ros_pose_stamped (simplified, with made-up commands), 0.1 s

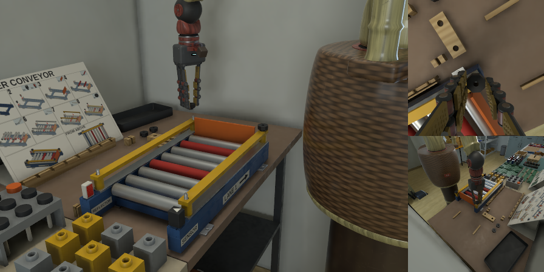R 625 102 160, 1 0 -100, -8 -100 0, 29. Base. Camera -318 766 487, 74 -56 -36, -61 -79 -2
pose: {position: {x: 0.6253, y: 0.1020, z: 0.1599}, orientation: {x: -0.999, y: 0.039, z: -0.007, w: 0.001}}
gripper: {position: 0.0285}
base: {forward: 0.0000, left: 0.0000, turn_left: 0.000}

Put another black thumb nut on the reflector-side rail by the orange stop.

pose: {position: {x: 0.6076, y: 0.1053, z: 0.1515}, orientation: {x: -0.999, y: 0.037, z: 0.000, w: 0.003}}
gripper: {position: 0.0000}
base: {forward: 0.0000, left: 0.0001, turn_left: 0.000}
